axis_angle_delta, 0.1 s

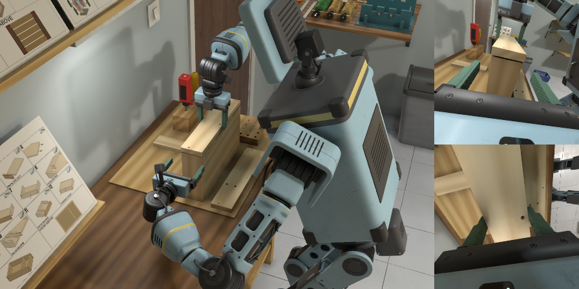R 424 -89 217, 1 0 -100, -100 1 -1, 75. L 425 131 190, -1 -100 0, -100 1 0, 100. Base. Camera -193 1407 1281, 30 -76 -58, -93 -37 0

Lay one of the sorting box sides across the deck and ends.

right position: -0.1 0.0 -0.4; rotation: 0.93 0.25 -0.25 0.1; gripper: 6.5
left position: 0.0 0.0 0.1
base: 0.0 0.0 0.0
